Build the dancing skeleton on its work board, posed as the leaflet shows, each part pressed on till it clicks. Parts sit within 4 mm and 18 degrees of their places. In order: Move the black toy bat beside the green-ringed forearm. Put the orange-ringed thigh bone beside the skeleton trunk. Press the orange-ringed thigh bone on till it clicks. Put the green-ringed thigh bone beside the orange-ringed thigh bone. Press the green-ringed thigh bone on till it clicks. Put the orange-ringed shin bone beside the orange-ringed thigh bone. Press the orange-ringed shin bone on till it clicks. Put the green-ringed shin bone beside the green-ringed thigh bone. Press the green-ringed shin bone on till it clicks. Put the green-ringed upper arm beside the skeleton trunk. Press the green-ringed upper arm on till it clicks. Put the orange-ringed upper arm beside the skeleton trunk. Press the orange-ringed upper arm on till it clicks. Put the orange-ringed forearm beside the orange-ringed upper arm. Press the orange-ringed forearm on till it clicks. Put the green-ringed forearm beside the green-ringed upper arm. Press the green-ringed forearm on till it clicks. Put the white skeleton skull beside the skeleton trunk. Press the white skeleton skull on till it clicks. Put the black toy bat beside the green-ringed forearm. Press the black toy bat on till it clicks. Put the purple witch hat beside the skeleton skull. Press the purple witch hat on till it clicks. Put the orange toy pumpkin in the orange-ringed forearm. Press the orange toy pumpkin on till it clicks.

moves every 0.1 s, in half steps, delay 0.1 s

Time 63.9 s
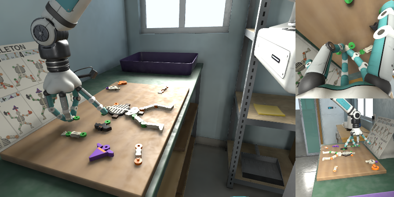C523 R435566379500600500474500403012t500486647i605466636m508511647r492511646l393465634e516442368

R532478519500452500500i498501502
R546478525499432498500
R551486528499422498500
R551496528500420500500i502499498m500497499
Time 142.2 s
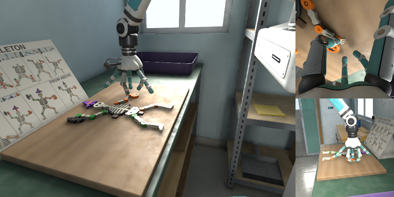C523 R479569441500600499541501591053t500465648i611464631m520527646r480527647l388464630e535432400

R502466493502510499500t500497499m503504501r497504500
R503462487502520499500t500496498m505506500r495506500
R504450474502540499500t500494498m506508500r494508500
R505434466500558500500t500491499m507509500r493509500
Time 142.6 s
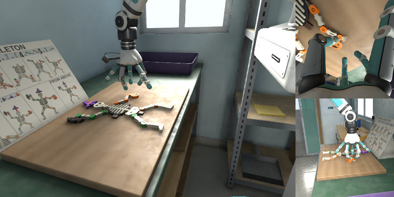C523 R479561438500600500552500586063t500460648i611464631m523531647r477531647l388464630e537427397

R506434461500566500500t500489499m507510500r493510500
R504442460500568500500t500489500m507510500r493510500
R504450460498568501500t500489500m507510500r493510500
R504456462498566501500t500489500m507510500r493510500
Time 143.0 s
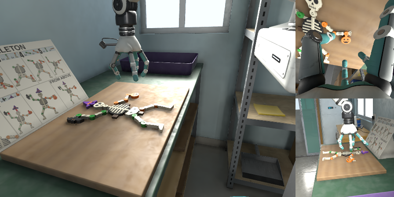C523 R480548430500600500587500550089t500447647i611464631m531542647r469542647l388464629e543417390

R504464462500566500500t500489500m507510500r493510500
R505472464499564498500t500489500m507510500r493510500
R505484472499548498500t500489500m507510500r493510500
R504494483500530500500t500488500m507509500r493509500
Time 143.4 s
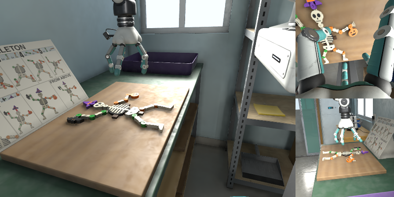C523 R480541421500600500600500501121t500431647i611464631m540556647r460556647l388464629e547411383

Rt500488500m507509500r493509500
Rt500488499m507509499r493509499
R502498501498500501500t500490500m507509500r493509500
Rt500491500m506509500r494509500
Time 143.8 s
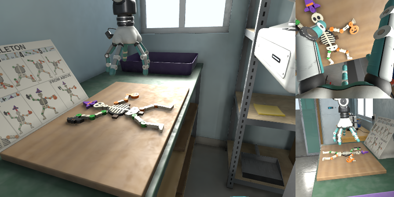C523 R480541420500600500600500495146t500418647i611464631m548565647r452565647l388464630e548411383

R502498499500500500500t500494500m504506500r496506500
hold
hold
hold
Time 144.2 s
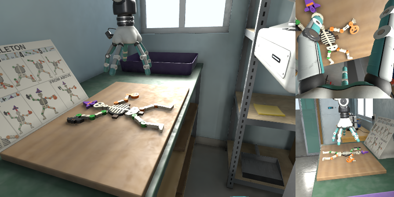C523 R480541420500600500600500495158t500410647i611464631m553573647r447573647l388464630e548411383

hold
hold
hold
hold
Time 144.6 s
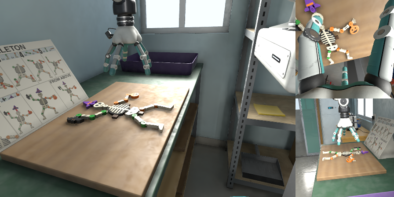C523 R480541420500600500600500495158t500410647i611464631m553573647r447573647l388464630e548411383

hold
hold
hold
hold
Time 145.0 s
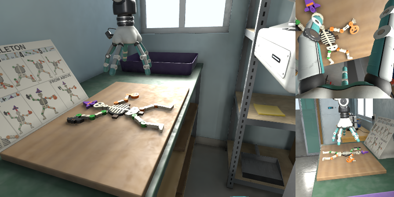C523 R480541420500600500600500495158t500410647i611464631m553573647r447573647l388464630e548411383

done
